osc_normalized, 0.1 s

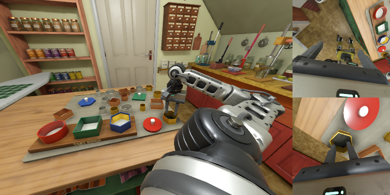R 183 -494 70, -1 0 -100, 99 13 -1, 34. L 366 170 456, 0 0 -100, 0 -100 0, 110. Base. Head -59 30. Camera 86 -78 386, 44 -75 -49, -86 -51 0

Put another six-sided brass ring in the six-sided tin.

[0.004, 0.000, -0.036, 0.000, 0.000, 0.000, 0.39, 0.000, 0.000, 0.000, 0.000, 0.000, 0.000, -1.00, 0.000, 0.000, 0.000, 0.000, 0.000]
